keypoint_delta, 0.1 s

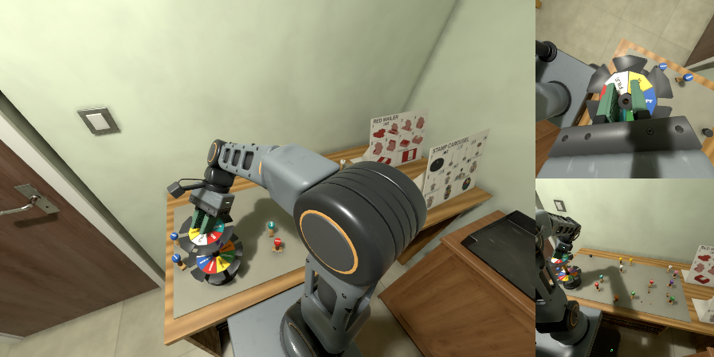R -167 407 275, -34 77 -54, -85 -1 53, 20. Base. Camera 674, 0 66 75, 100 0 0

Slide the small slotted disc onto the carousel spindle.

R500504500483500511517500489 B500500500
